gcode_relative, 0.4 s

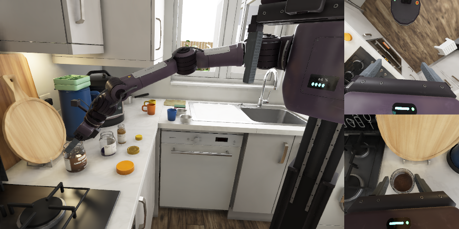R 648 -663 112, 52 -39 -76, -60 -80 0, 71. L 512 -24 444, 0 0 -100, 0 100 0, 110. Camera 801 42 477, -65 -68 -34, -73 68 4

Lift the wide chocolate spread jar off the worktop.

T1 G91 G1 X-0.5 Y0.0 Z-0.1 A-0.1 B-0.1 C0.0 S56.9
T2 G91 G1 X0.1 Y0.0 Z0.0
